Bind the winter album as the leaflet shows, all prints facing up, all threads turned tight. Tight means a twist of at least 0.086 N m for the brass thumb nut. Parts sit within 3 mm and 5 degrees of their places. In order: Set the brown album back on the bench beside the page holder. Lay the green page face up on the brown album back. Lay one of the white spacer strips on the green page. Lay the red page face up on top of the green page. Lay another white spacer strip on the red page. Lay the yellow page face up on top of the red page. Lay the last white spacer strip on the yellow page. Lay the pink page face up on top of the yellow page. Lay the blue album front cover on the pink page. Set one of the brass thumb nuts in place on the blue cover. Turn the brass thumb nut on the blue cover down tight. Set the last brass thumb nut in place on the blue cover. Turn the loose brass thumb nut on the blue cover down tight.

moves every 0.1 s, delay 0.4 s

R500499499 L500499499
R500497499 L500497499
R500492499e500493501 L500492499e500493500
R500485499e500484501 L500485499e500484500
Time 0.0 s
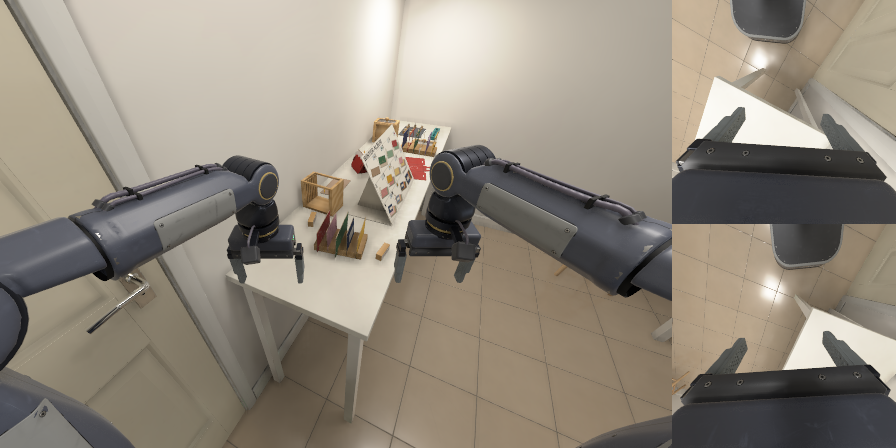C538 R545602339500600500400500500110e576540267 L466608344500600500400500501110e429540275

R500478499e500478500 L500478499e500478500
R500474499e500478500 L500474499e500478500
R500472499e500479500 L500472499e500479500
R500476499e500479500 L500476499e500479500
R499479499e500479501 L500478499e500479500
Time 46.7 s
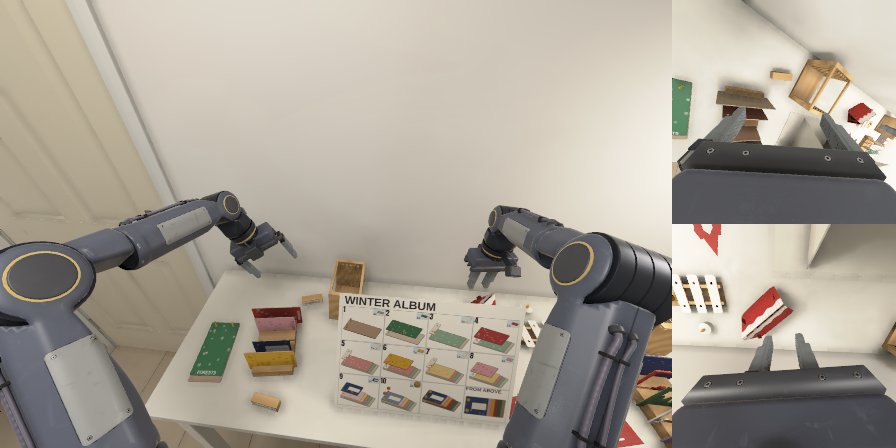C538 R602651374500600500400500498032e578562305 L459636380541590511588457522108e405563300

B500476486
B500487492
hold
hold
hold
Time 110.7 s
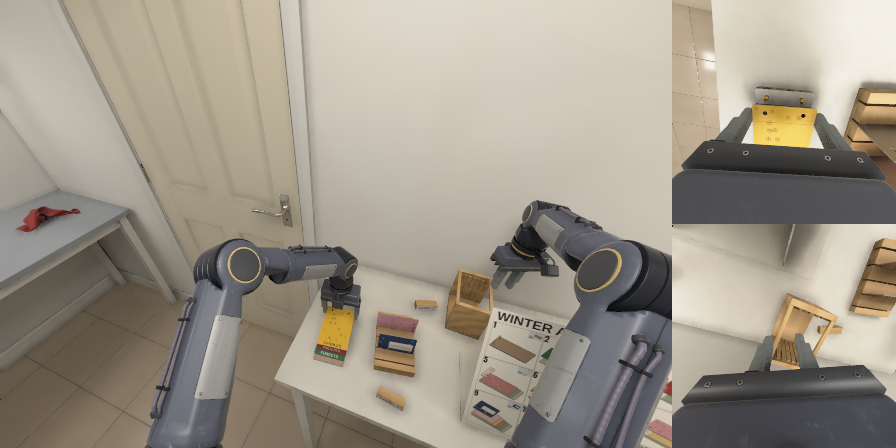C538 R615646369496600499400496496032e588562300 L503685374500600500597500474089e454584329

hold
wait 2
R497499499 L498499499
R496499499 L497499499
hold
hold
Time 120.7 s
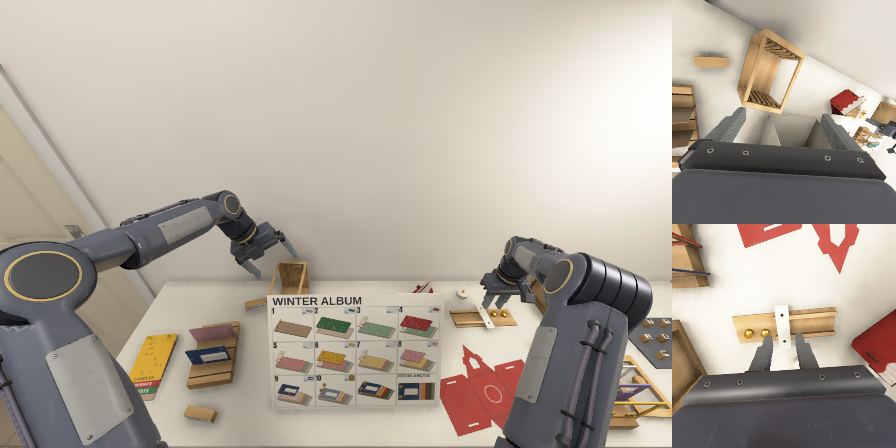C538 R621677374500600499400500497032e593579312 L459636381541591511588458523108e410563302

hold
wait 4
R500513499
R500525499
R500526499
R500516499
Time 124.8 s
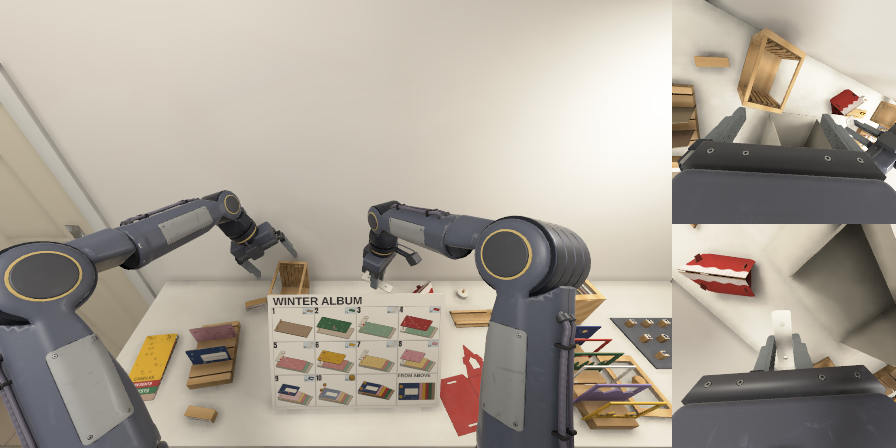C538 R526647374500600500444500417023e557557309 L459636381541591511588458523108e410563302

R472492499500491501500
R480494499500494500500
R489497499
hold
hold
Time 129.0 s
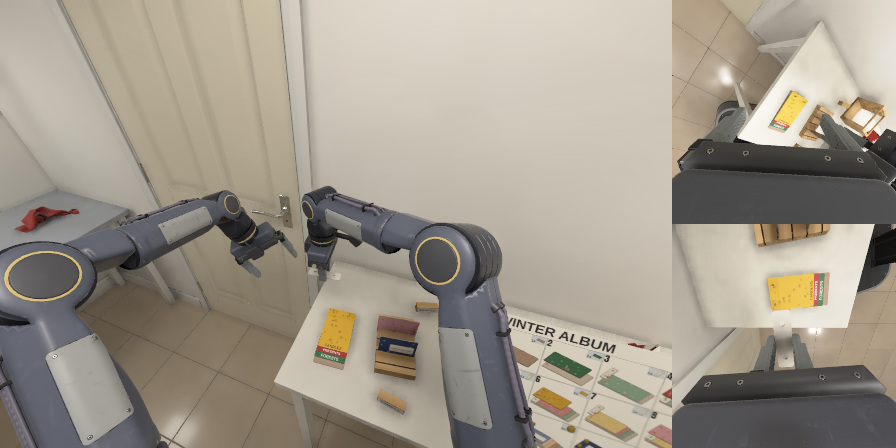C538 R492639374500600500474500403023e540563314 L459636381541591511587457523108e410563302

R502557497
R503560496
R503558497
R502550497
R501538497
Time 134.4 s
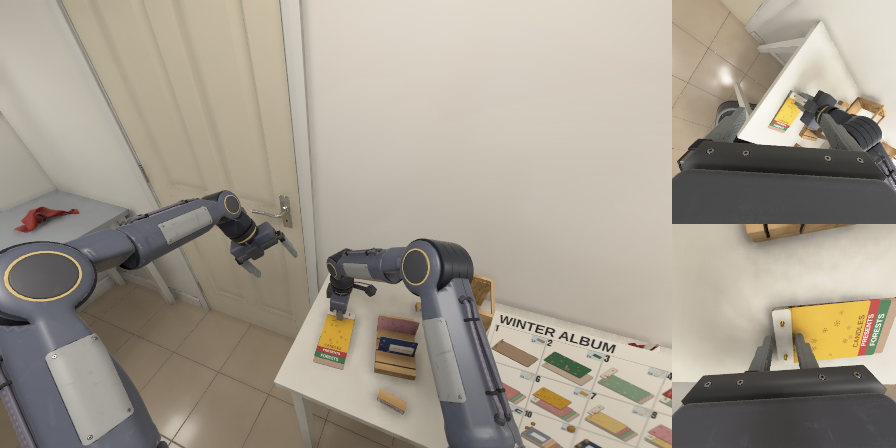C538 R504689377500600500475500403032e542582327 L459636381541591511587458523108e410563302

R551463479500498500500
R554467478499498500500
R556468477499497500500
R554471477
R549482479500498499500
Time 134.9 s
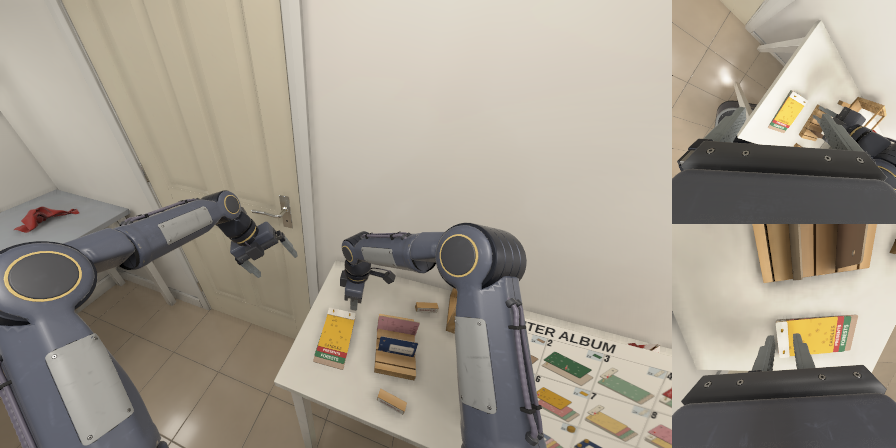C538 R517669372500600501477501403026e551568319 L459636381541591511587457523108e410563302

R541497483500498499500
R525509490
R510514496
R501511498
hold
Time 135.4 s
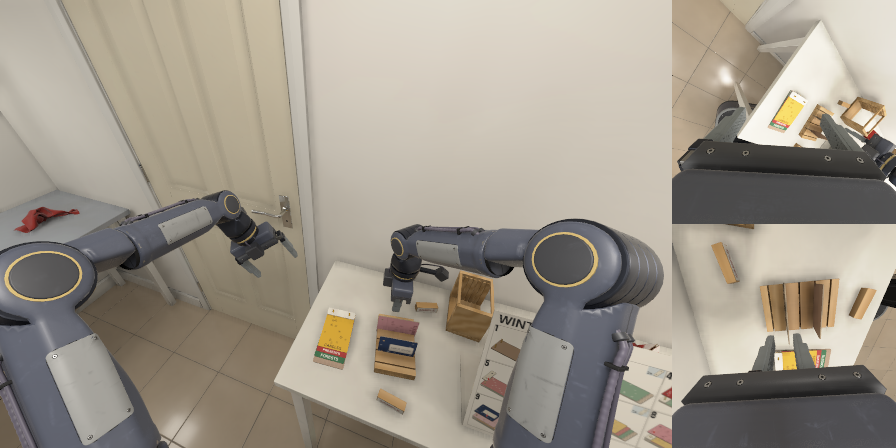C538 R543656361500600501481501402026e570554302 L459636381541591511587458523108e410563302

hold
hold
hold
hold
hold
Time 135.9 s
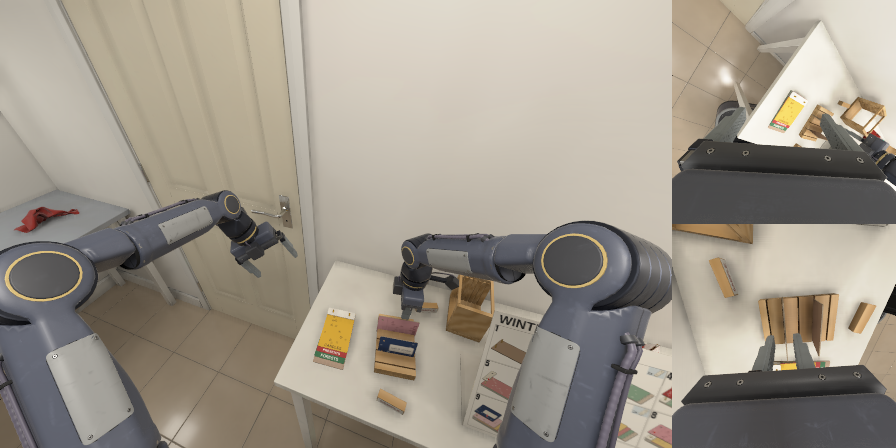C538 R548661359500600500481500402026e573554301 L459636381541591511588458523108e410563302

R500513500500501500500
R500525501500502500500
R501529500
R500523499
R500516498
R500511499
R501505499
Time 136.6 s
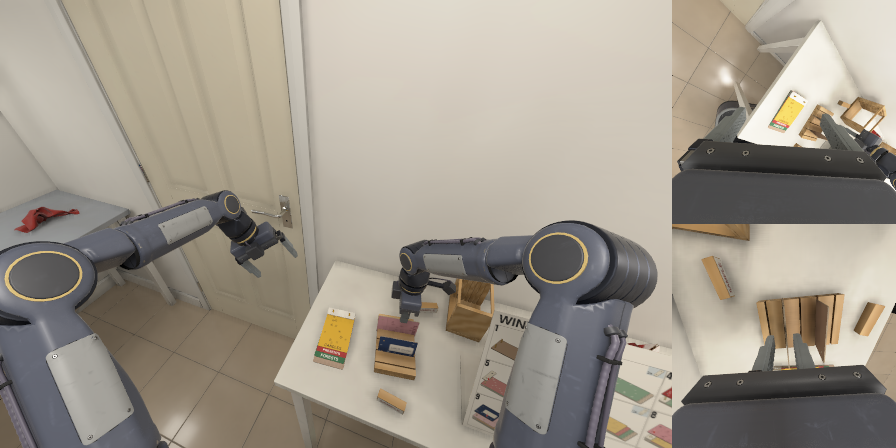C538 R548666360500600500480500402026e572557305 L459636381541591511588458523108e410563302

hold
hold
R500499499500500500474
hold
hold
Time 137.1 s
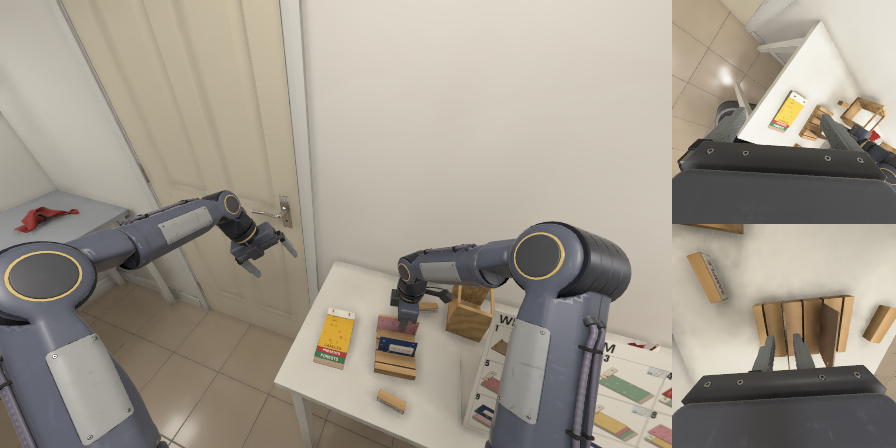C538 R548674360500600500480500402026e571560309 L459636381541591511588458523108e410563302

hold
hold
hold
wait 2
R500477500
R500453500
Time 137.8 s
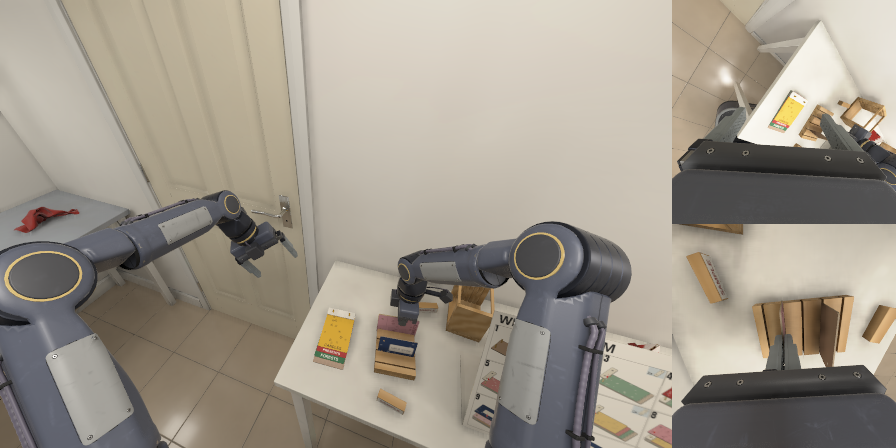C538 R548674360500600500480500402001e571560309 L459636381541591511588458523108e410563302

R500438499
R497438498499501501500
R483446500494506506500
R467461502489512511500
R453479503485517514500
R447494503483519516500
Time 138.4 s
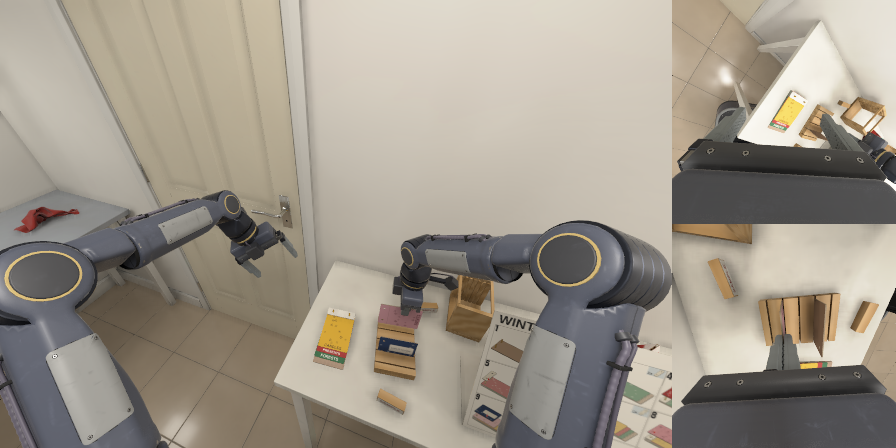C538 R548658360500600500480500402001e573554301 L459636381541591511588458523108e410563302

R445501503482520517500
R445502503482521517500
R446501504482520517500
R446500505483520517500
R445500506483520517500
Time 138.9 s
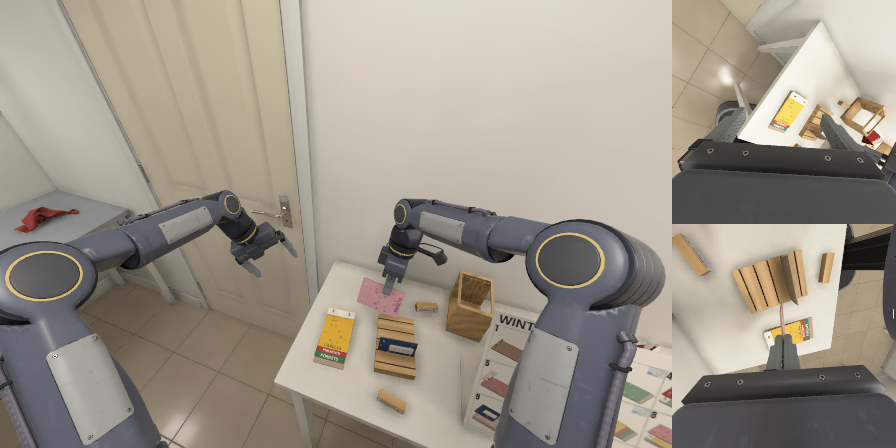C538 R530641361479596483461476411001e570555304 L459636381541591511588458523108e410563302

R447500506483520517500
R447499507482520517500
R449499508483520517500
R457499507486517514500
R464499505488515512500
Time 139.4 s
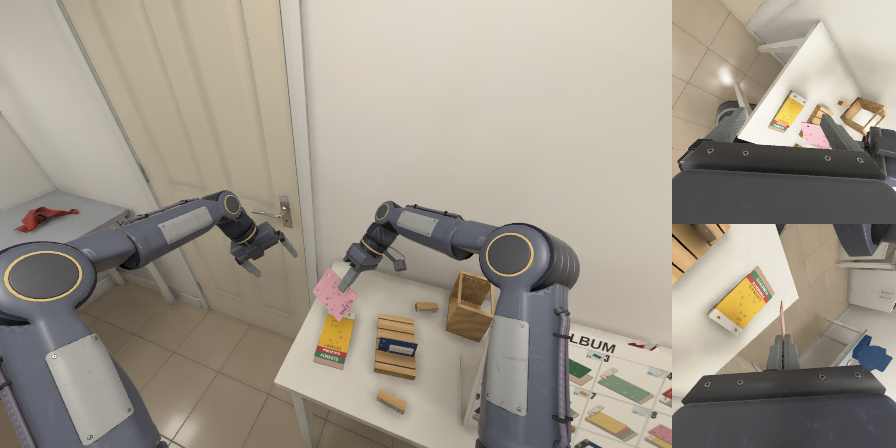C538 R501642364443576469447437444001e566568317 L459636381541591511588458523108e410563302

R474499503492511508500
R485500502495507505500
R492499500
R498500500500501501500
R500499499
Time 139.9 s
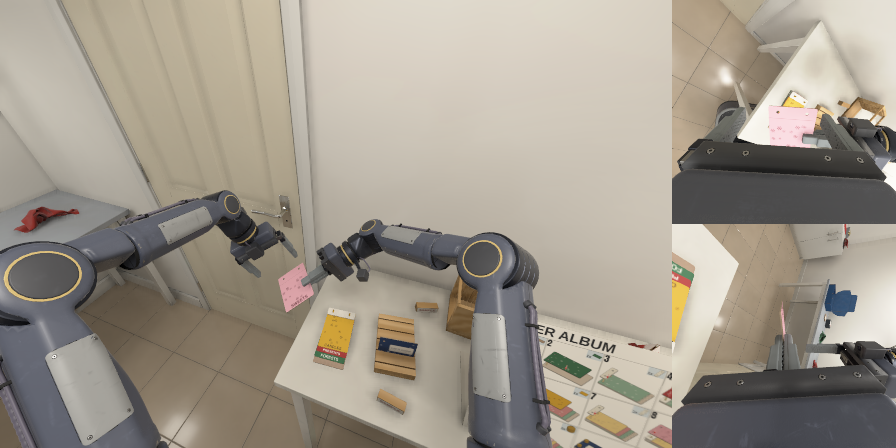C538 R476641368416548473456412482001e564579325 L459636381541591511588458523108e410563302

hold
hold
hold
hold
hold
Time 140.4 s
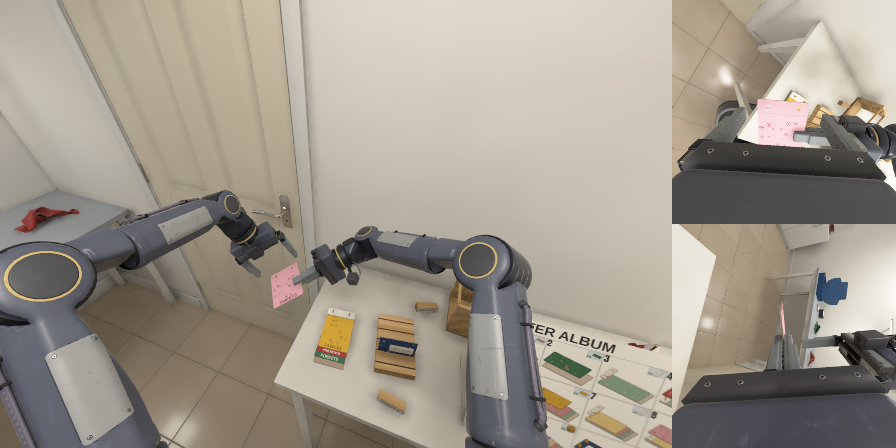C538 R471641369413543477459410489001e564581326 L459636381541591511587458523108e410563302

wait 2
L501499499
L502499498
hold
L501499499
hold
L501501499
L506512497
L512522495501501500500
L512522496
L508514499
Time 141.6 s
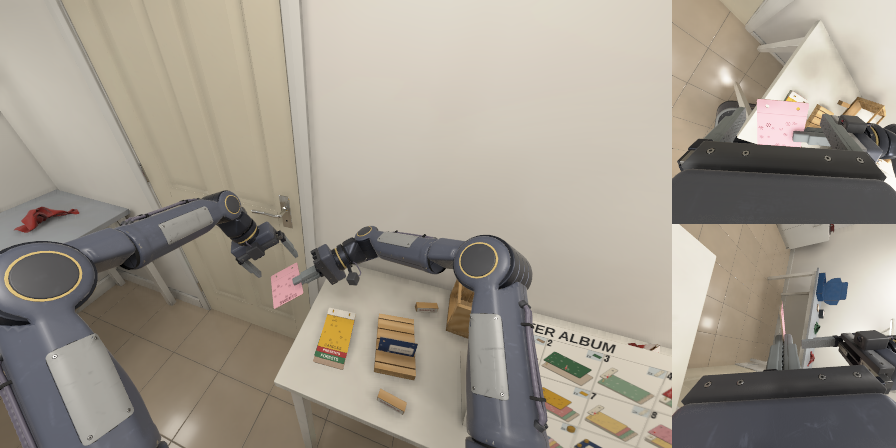C538 R471641369413543477459410489001e564581326 L459636381541591511587458523108e410563302

hold
L501501499
hold
L500500499500500500462
hold
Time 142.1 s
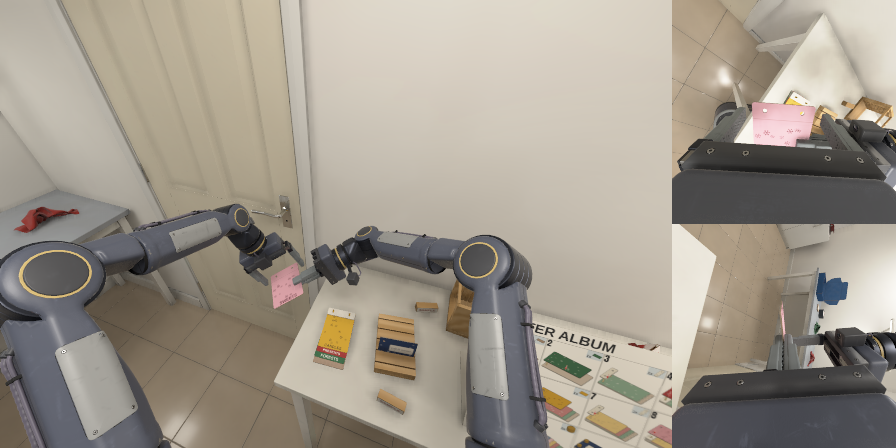C538 R471641369413543477459410489001e564581326 L463644380541590511588457522108e410565304

R501499499 L501499499
hold
hold
hold
hold
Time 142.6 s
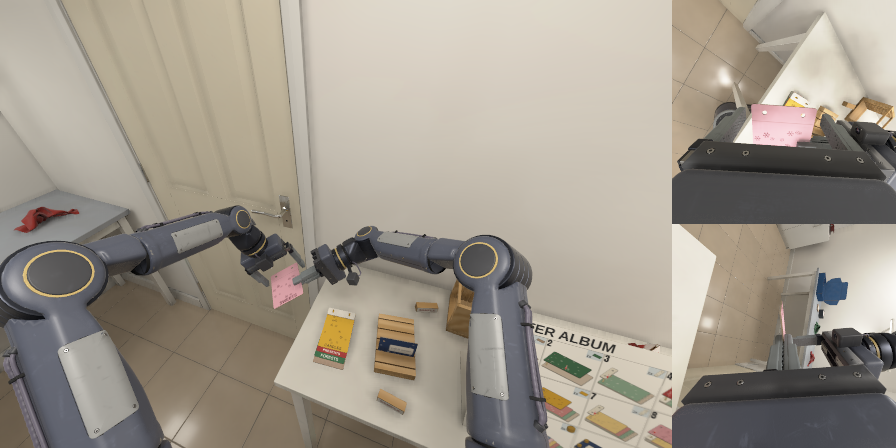C538 R471641369413543477459410489001e564581326 L464645380541590511588457522108e410565305

hold
R500500499500500500525
hold
hold
hold
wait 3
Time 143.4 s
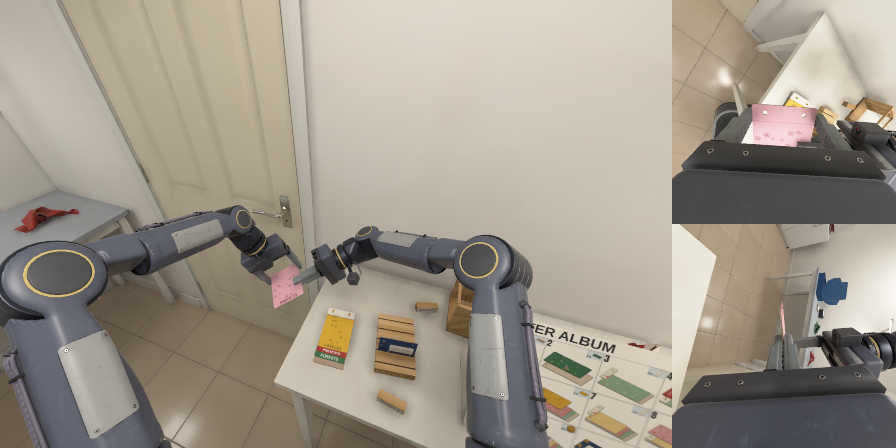C538 R472641369413543477459410489001e564581326 L464645380541591511588458522089e411565305

hold
R521489503
R543482506502498499500 L502501498500501501500
R557486499508492493500 L515511496500505505500
R556498487513485488500 L530522493500510509500
R552506480516481485500 L541530491500514513500
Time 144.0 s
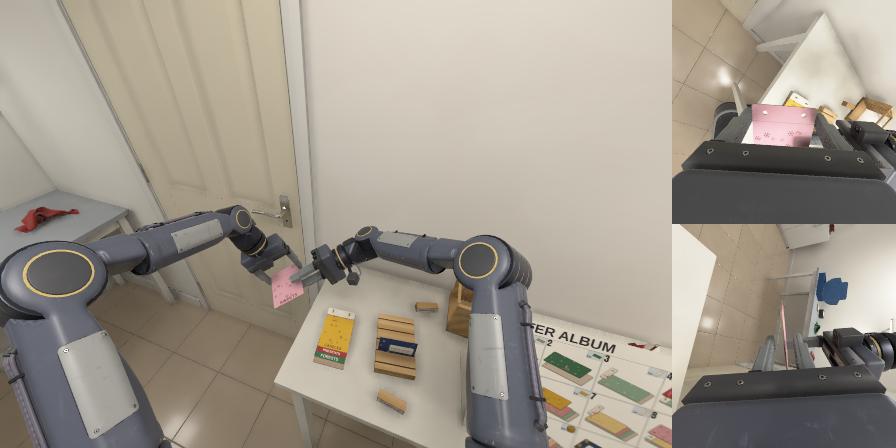C538 R472641369413543477459410489026e564581326 L464645380541590511588457522089e411565305

R547511476517480483500 L545533490500516515500
R543512475518479482500 L547534490500516515500
R544512475518479482500 L546535490500516515500
R544512477518479483500 L544534491500516514500
R543511478518479483500 L542535491500515513500
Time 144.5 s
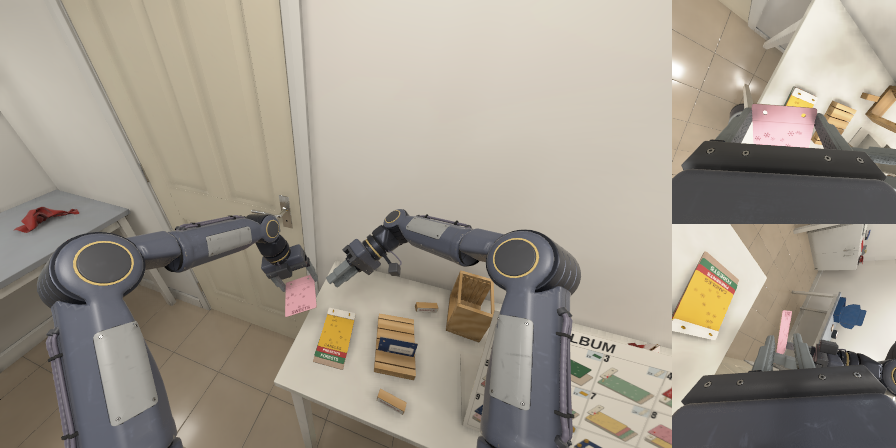C538 R497638366424559471450420467026e572572318 L474653378532595506594468511089e418567311

R543510479518480483500 L531537493500511510500
R543510479517480483500 L519536495500507506500
R542510480517480483500 L509528498500503503500
R541512481517481483500 L503518499501501501500
R535519483515483485500 L500509499
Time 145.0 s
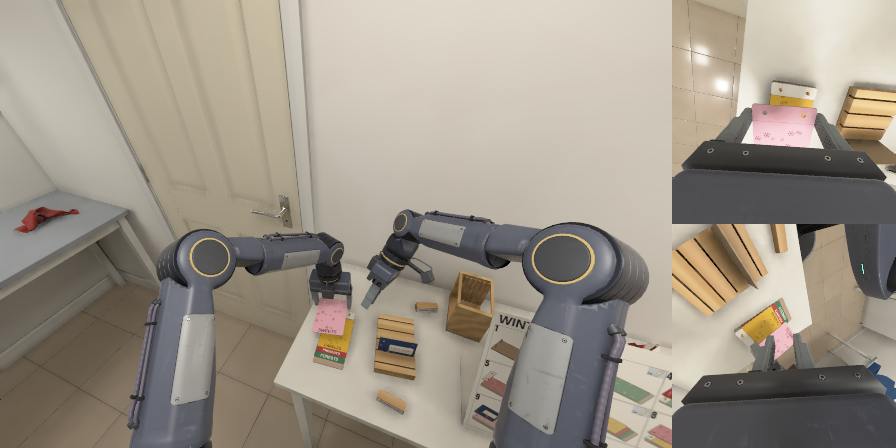C538 R522645353462589474452458423026e573559306 L500674373504600500598496480089e444576325

R528526487512487488500
R516525492507492493500
R506519496
R501510498
hold
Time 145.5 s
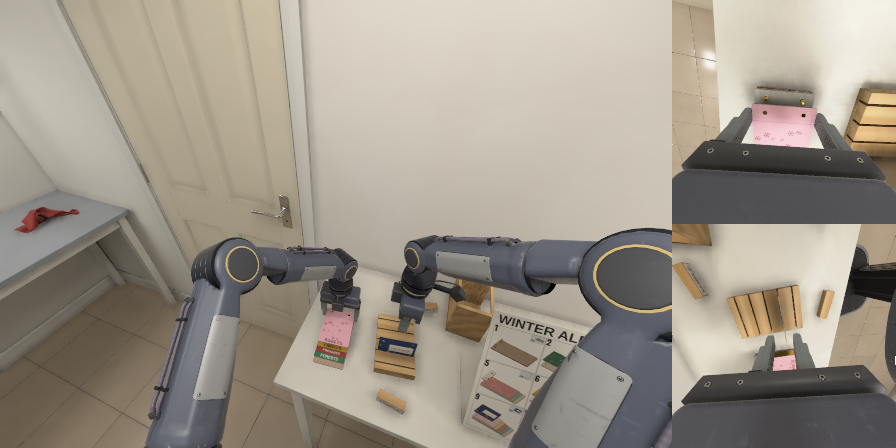C538 R543653344495600496475495403026e575548291 L503685372500600500597500475089e453583329

hold
hold
hold
R499500500
R498500500 L499499499
hold
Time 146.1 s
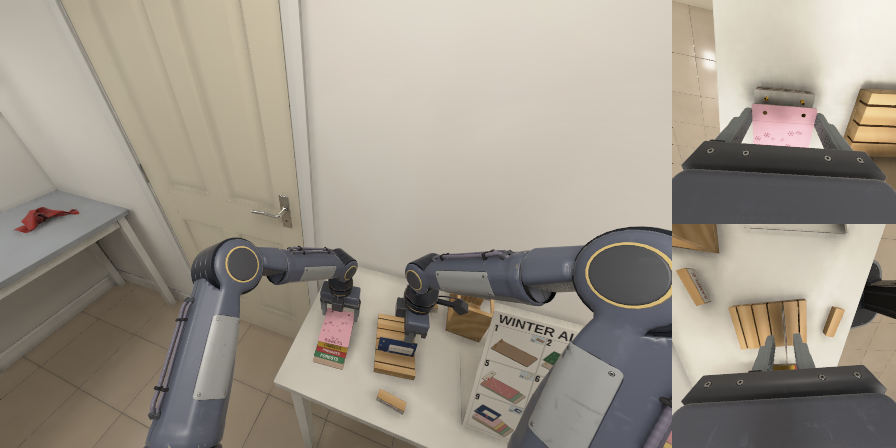C538 R546660343500600500479500402026e574549292 L503685372500600500597500475089e453583329

hold
L499499499
hold
hold
R499499499
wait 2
L501501506500501500500
L502503512
L502503509
hold
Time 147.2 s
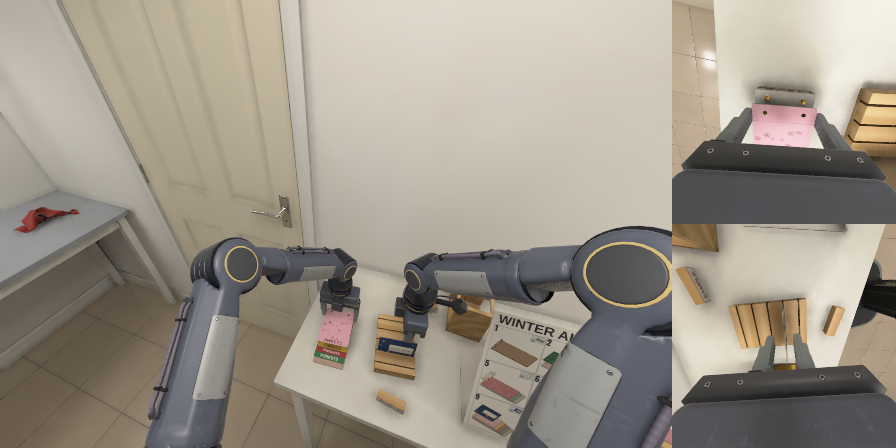C538 R546661343500600500479500402026e574549292 L503685372500600500597500475089e453583329

hold
hold
hold
hold
L500500500
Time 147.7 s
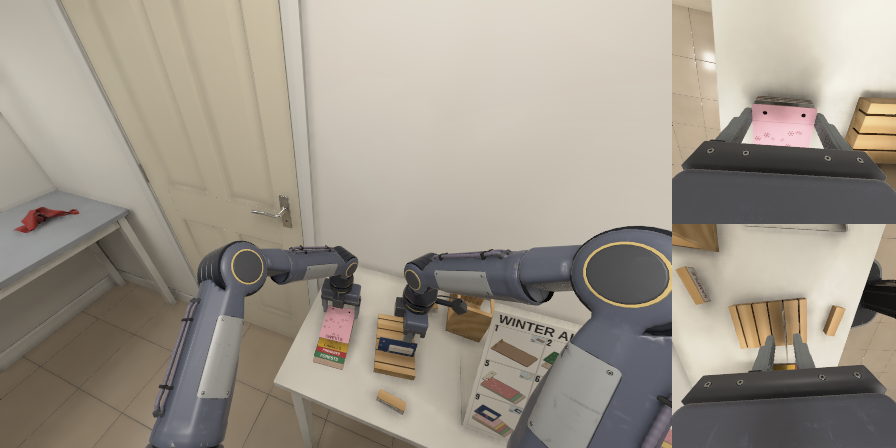C538 R546661343500600500479500402026e574549292 L504686376500600500597500475089e454586330

L500502500
L499504499
L499505499
L499504499
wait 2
R500501499 L500499499500501500515
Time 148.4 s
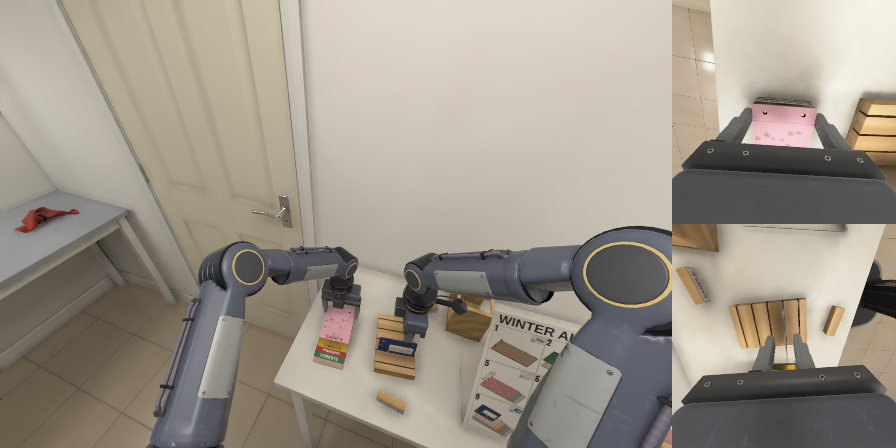C538 R546661343500600500479500402026e574549292 L504687376500600500597500475089e455587330

R499512499
R499524499 L500499499500500500500
R499528499
R500524499
R500516498
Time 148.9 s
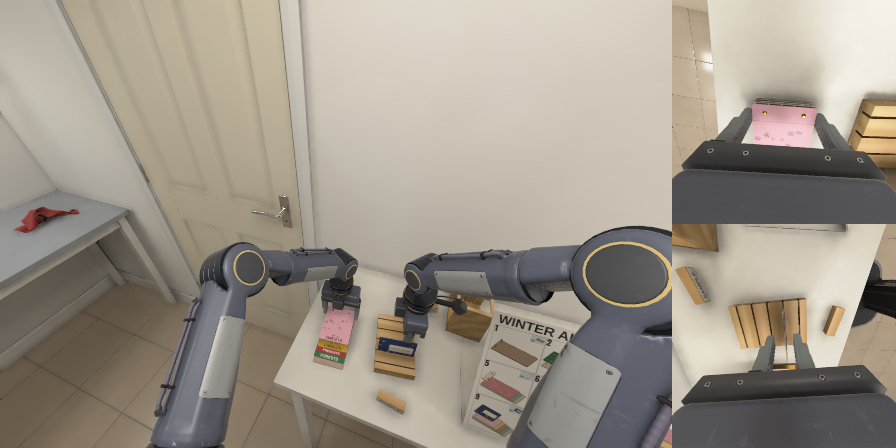C538 R546661343500600500479500402026e574549292 L504689376500600500597500474089e455588331

R500511498
L499499499
R499501499
hold
R499499499501499500474
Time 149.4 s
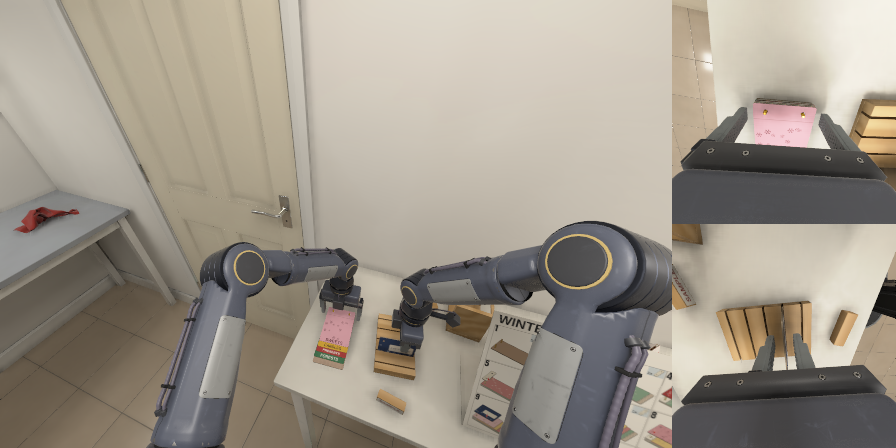C538 R546673343500600500479500402026e573554300 L504689376500600500597500474104e455588331

hold
R500499499500500500500
hold
hold
hold
hold
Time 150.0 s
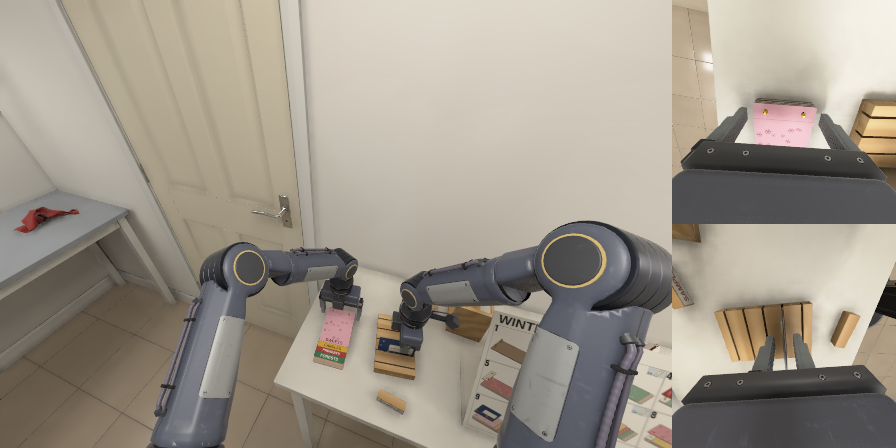C538 R546674343500600500480500402022e572554301 L504688376500600500597500474104e455588331

hold
R499477499 L497476499500499499500
R499453499 L492454499500498498504
R499438499 L479445499500494494500
R497438500499501500500 L466449500500490491500
R483447504494506505500 L457453501500487489500
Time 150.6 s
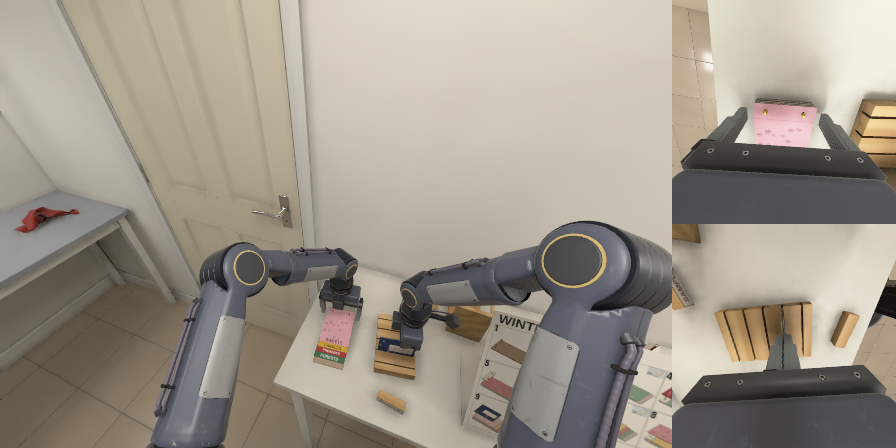C538 R546674343500600500480500402001e572554301 L504688376500600500597500474104e455588331

R466461508489512510500 L455455501500486488500
R454480513485516514500 L454456502499486488500
R448495515483519516500 L454456502499487488500
R446501516482520517500 L455456501500487488500
R445501516482521517500 L455455501500486488500
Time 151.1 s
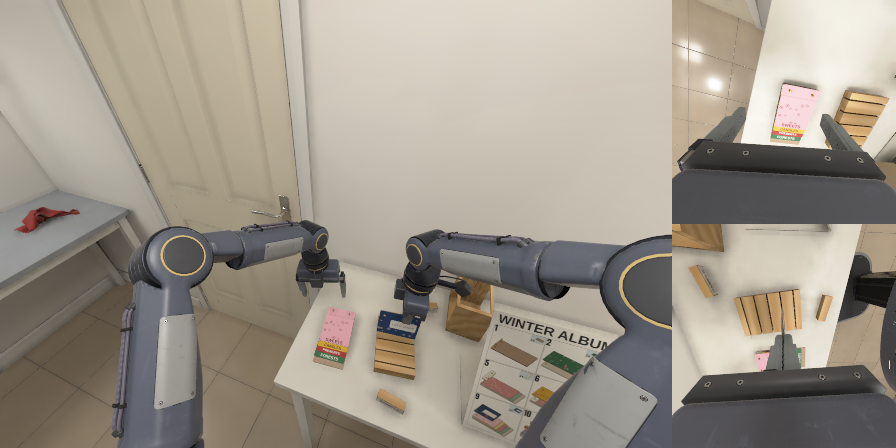C538 R543646344497600497476497403001e575546286 L491663377512599501599489487108e437572322

R447501516482520517500 L460462501500487489500
R446501517482520517500 L465471502500489490500
R447500518483520517500 L482490502499493494500
R447500518483521517500 L498506502499497497500
R449500519483521517500 L504509501
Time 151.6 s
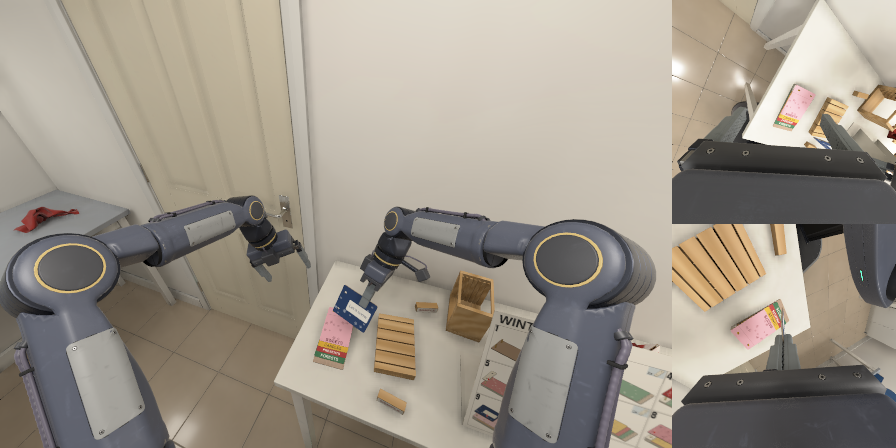C538 R517641352465590475452460422001e571555303 L467640378533594507594467512108e416562305

R450499519483520517500
R455498517485518515500 L501500498
R465499514489514512500
R476500510492510508500
R484500506494507506500
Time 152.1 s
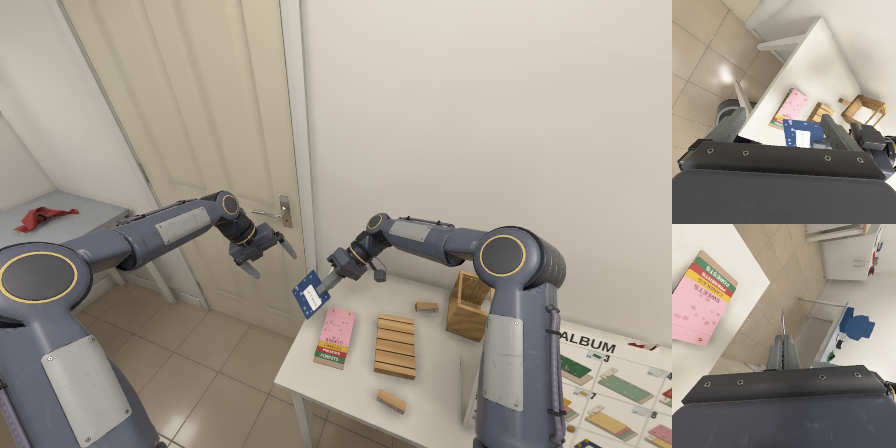C538 R486641363427561469449421465001e566570319 L459636379541590510588457523108e410562301

R492499502497504503500
hold
R501499499
hold
hold
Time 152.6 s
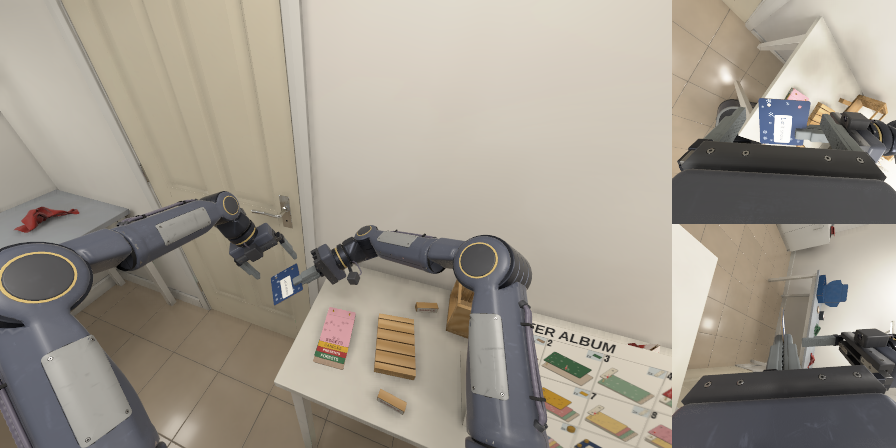C538 R472641369413543475459410488001e564581326 L459636379541591510588458523108e410562301

hold
L501499499
R501499498
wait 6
L507512499500499500500
L512523500
R501500499 L511522500
L507514500
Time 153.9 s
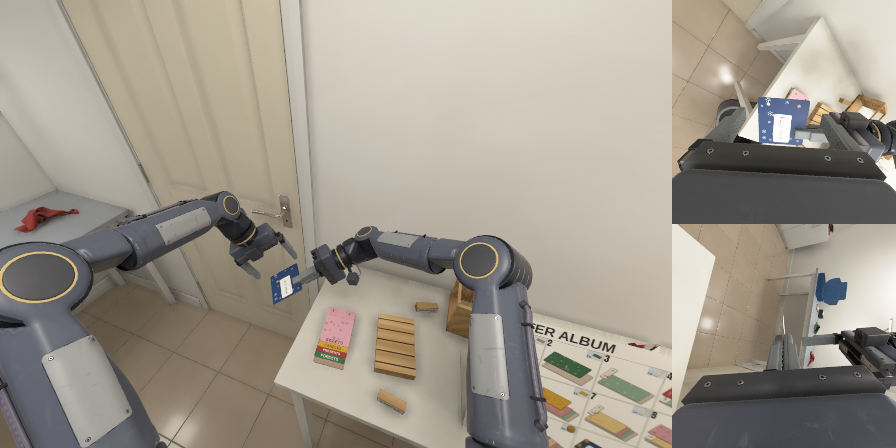C538 R471641369413542477459409489001e564581326 L459636379541591510588458523108e410562301

L504506500
hold
hold
L500499499501500500462
hold
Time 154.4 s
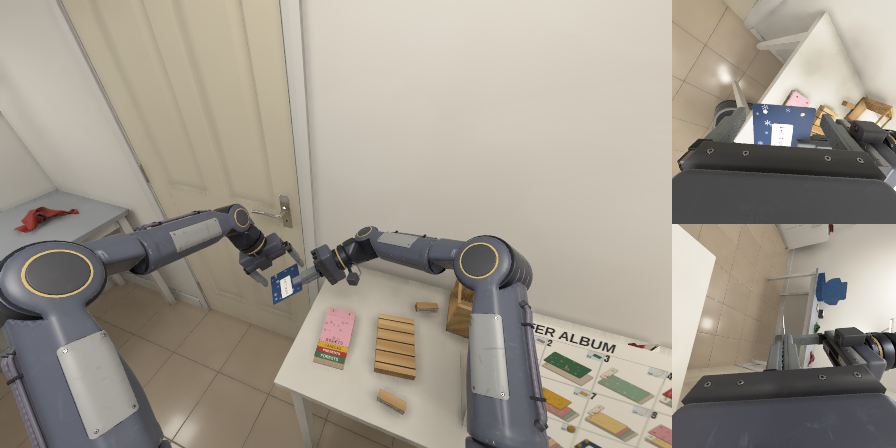C538 R471641369413542477459409489001e564581326 L463644379541591510587458524108e411565304

hold
hold
hold
hold
hold
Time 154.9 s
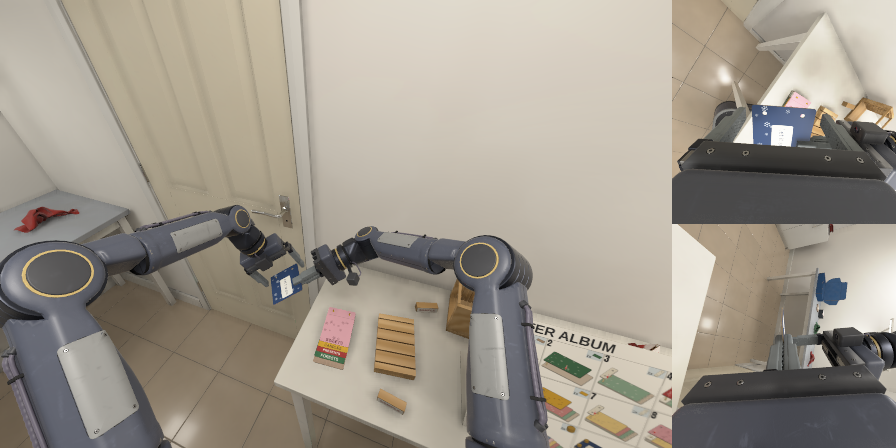C538 R471641369413542477459409489001e564581326 L463645380541590511587457523108e411565304

hold
hold
hold
R500499499500500500525
hold
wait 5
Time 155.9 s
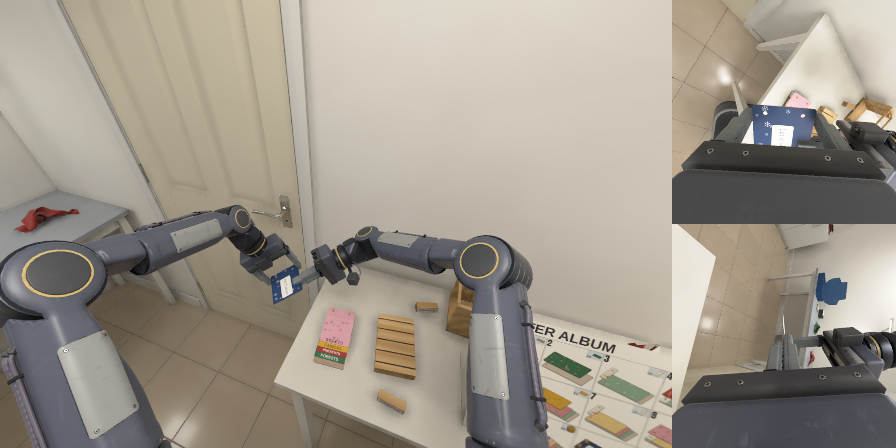C538 R471641369413542477459409489005e564581326 L463645380541590511587457523089e411565304

hold
R522490504
R545482509501501499500 L503501498500501501500
R562484510502502494500 L516511496500505505500
R567493505502502488500 L530522493500510509500
R569501502502502483500 L541529491500514513500
R571506501502503481500 L545533490500516515500
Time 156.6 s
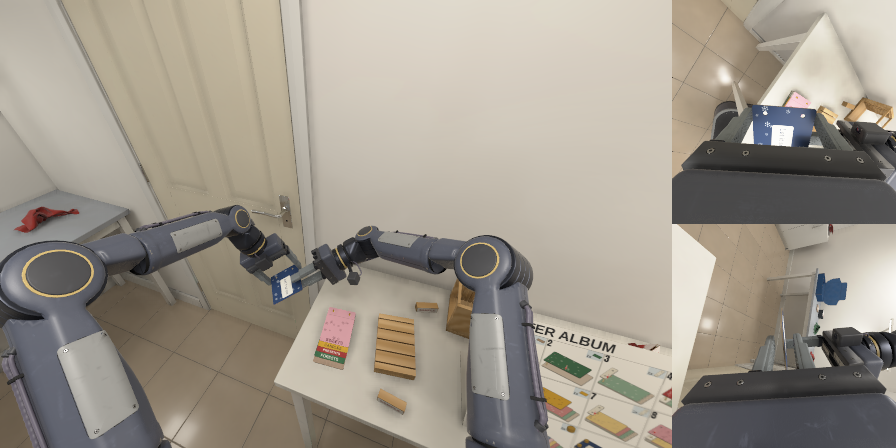C538 R474640369413542476459409489026e566580325 L463645380541590511587457523089e411565304

R570508500503503480500 L547534490500517515500
R572509500503504479500 L546535490500517514500
R569508500503503480500 L544534492501516514500
R570507500503503480500 L541536492500515513500
R571507500503503480500 L532536493500512510500
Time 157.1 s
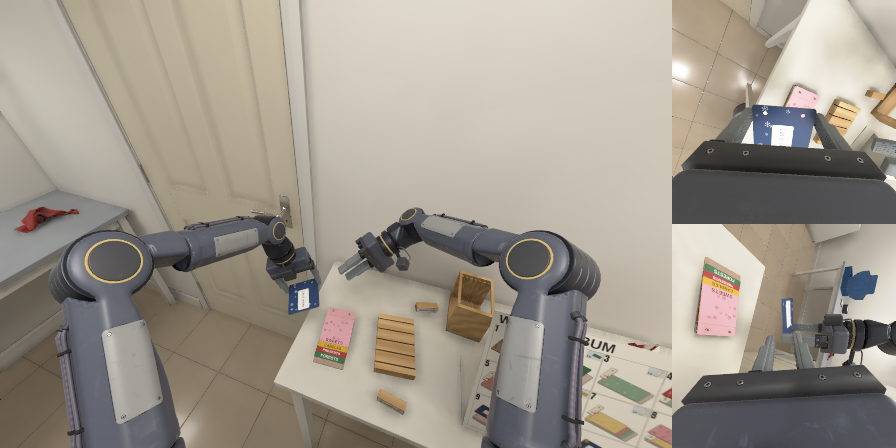C538 R508637373423561482440421488026e576569315 L478656377526596504596473506089e423568314

R571507500503504479500 L520536495501508507500
R570507500503504479500 L509529498
R570506500503503479500 L503519499
R570506500503503480500 L499508499
R567505500503503481500 L499502499
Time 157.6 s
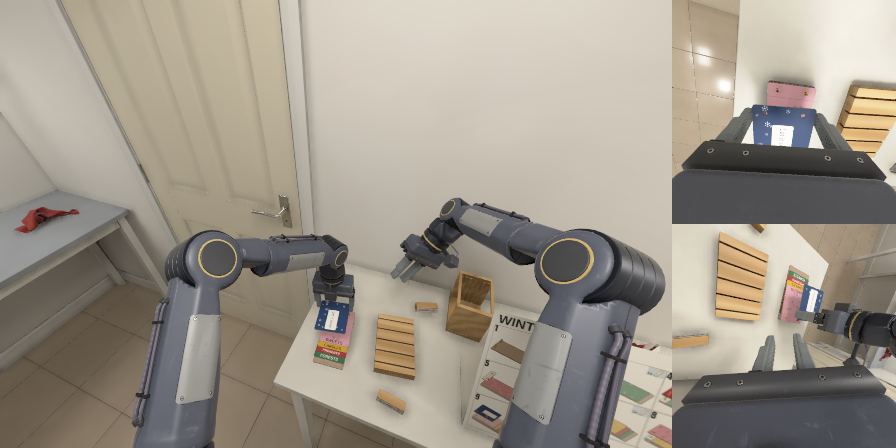C538 R542641373446584490417445489026e580562306 L499674373504600500598496480089e448578326

R559503499503503483500
R548502499502503486500
R535502499502502489500
R522501500501501493500
R511500500501500496500
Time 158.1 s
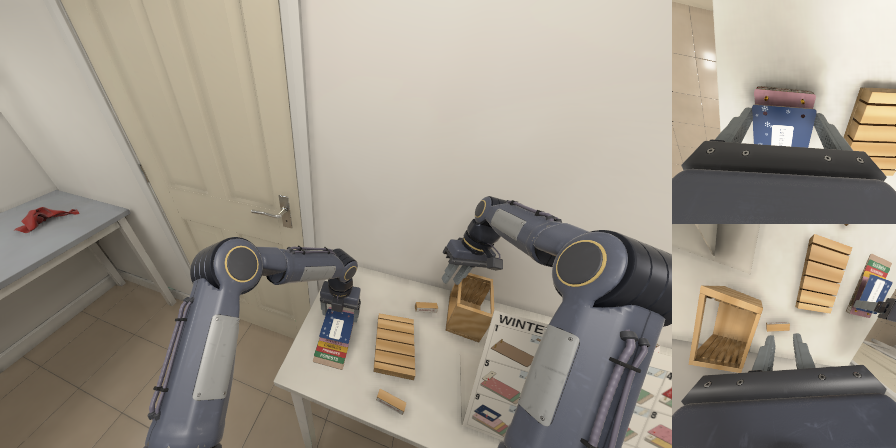C538 R584645373483598497402483494026e582559302 L503685372500600501597500475089e453583329

hold
hold
hold
hold
hold
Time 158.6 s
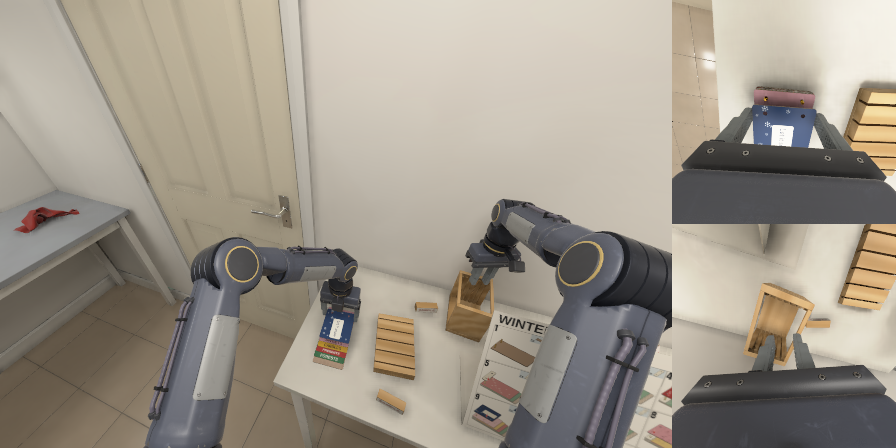C538 R601647374499600500400499497026e582560302 L503685372500600500597500475089e453583329

R497498499 L498499499
hold
L498499499
hold
hold
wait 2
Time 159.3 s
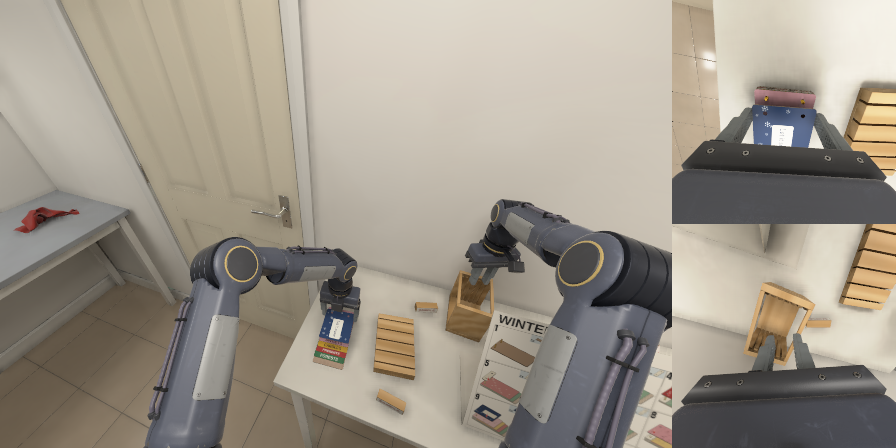C538 R601646374500600500400500497026e582559302 L503685372500600500597500475089e453583329

hold
L501501507500501500500
L503502514
L502502511
L500500503500500500500
hold
L499498499
hold
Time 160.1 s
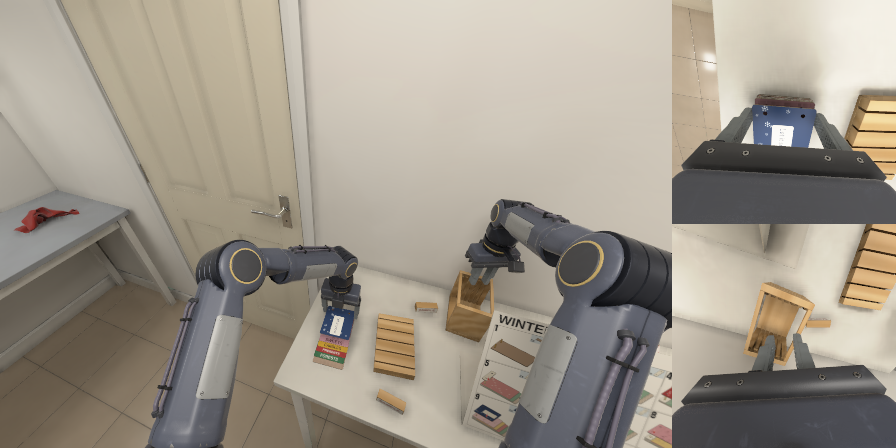C538 R601646374500600500400500497026e582559302 L503686375500600500597500474089e454586330

hold
L499501499
L499503499
L499505499
L499505499
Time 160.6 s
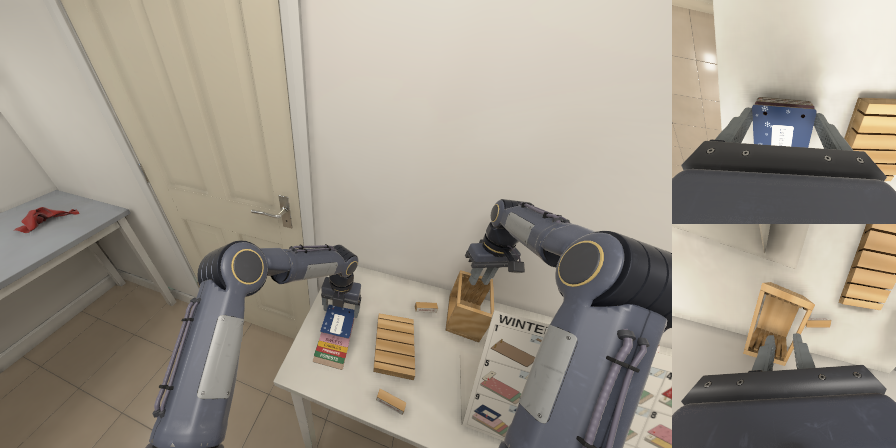C538 R601646374500600500400500497026e582559302 L504686376500600500597500474089e454586330

L499503499
hold
hold
L499499499500500500515
hold
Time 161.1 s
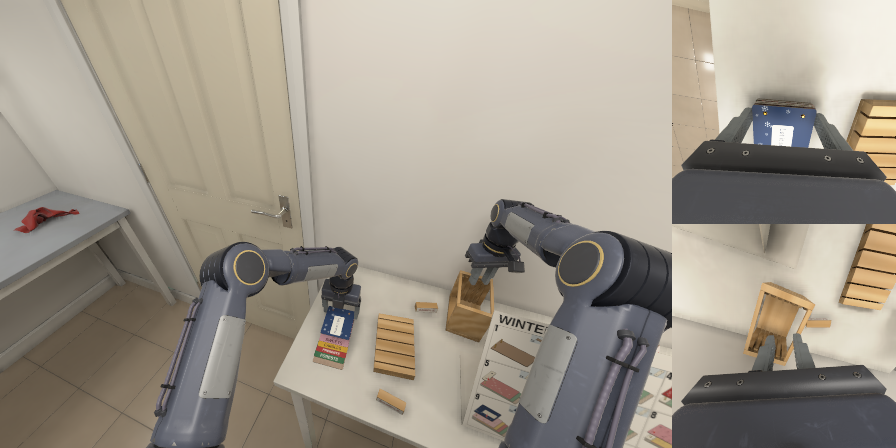C538 R601646374500600500400500497026e582559302 L504688376500600500597500474089e455587330

hold
hold
hold
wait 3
R513504494 L497476497500495499500
R526509489 L493454494501489498460
